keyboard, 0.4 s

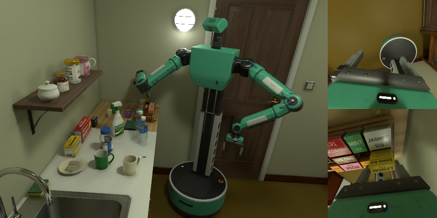R -107 765 2047, 35 94 -1, 2 1 100, 71. L 553 922 1395, 0 100 0, -88 0 48, 110. Base. Camera 1804, 2 41 91, 100 -6 0

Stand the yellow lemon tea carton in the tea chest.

R> d1 f12 x7
